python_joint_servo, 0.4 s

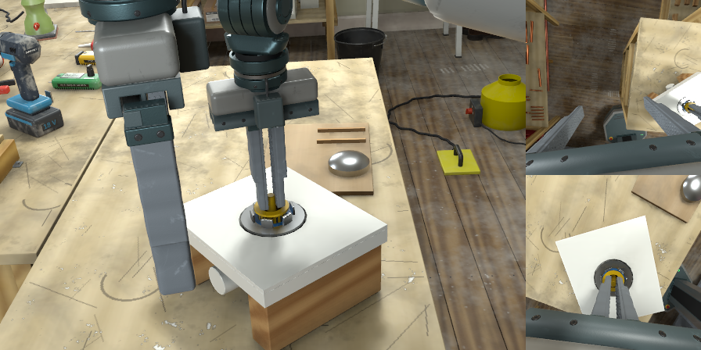R joints -55 145 39 108 -68 57 142, 583 -258 144, 0 0 -100, -100 -3 0, 11. L joints 112 11 -98 62 -70 96 -129, 709 52 331, 0 0 -100, 0 -100 0, 128. Torso joints 735. Base. Camera 695 496 613, -12 -86 -50, -98 18 -8
right.servo_j([-0.953, 2.528, 0.685, 1.885, -1.186, 0.992, 2.472])
right.gripper.move(0.011)
left.servo_j([1.950, 0.195, -1.717, 1.085, -1.213, 1.682, -2.258])
left.gripper.move(0.128)
torso.move(0.735)
base.move(0.000, 0.000, 0.000)

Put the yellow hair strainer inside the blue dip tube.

right.servo_j([-0.977, 2.524, 0.691, 1.889, -1.213, 0.982, 2.490])
right.gripper.move(0.008)
left.servo_j([1.949, 0.196, -1.717, 1.087, -1.213, 1.681, -2.257])
